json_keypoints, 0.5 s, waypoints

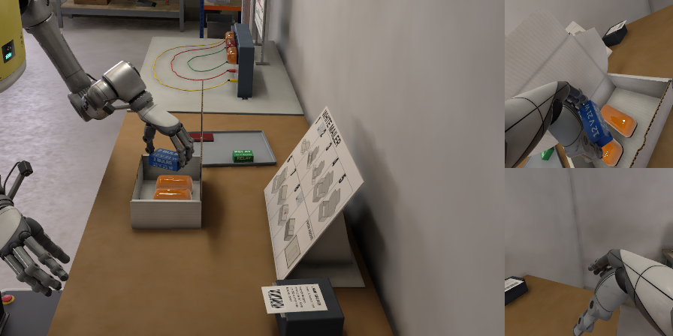R 333 -537 155, 74 -12 -67, 12 -95 30, 104, tips 9 -10 133, 25 112 135, 7 113 135, -11 113 131. L 489 -32 121, 10 6 -99, -89 44 -6, 79, tips 11 -3 134, 24 -98 135, 6 -99 135, -11 -99 131. Base. Camera 576 -1359 779, 9 89 -46, 100 -8 5
{"right": {"points": [244.7, -522.9, 235.3, 325.9, -478.5, 137.0, 340.2, -595.8, 173.7], "thumb": [8.8, -9.9, 133.1], "index": [24.9, 112.3, 134.9], "middle": [6.5, 112.7, 135.3], "ring": [-11.4, 113.1, 131.3]}, "left": {"points": [476.8, -38.6, 240.0, 444.2, -9.9, 117.5, 533.2, -53.9, 123.9], "thumb": [10.7, -2.7, 133.8], "index": [24.5, -98.1, 135.2], "middle": [6.5, -98.6, 135.5], "ring": [-11.4, -98.6, 131.0]}, "base": [0.0, 0.0, 0.000]}

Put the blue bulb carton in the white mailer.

{"right": {"points": [244.8, -522.6, 235.6, 326.0, -478.1, 137.3, 340.4, -595.4, 174.0], "index": [24.9, 112.2, 134.9], "middle": [6.5, 112.7, 135.4], "ring": [-11.4, 113.0, 131.4]}, "left": {"points": [482.4, -129.9, 237.4, 449.7, -114.4, 115.5, 533.7, -122.7, 121.2], "thumb": [9.7, -18.3, 133.8], "index": [23.9, -90.2, 135.7], "middle": [6.5, -95.6, 135.5], "ring": [-11.3, -95.5, 131.3]}}
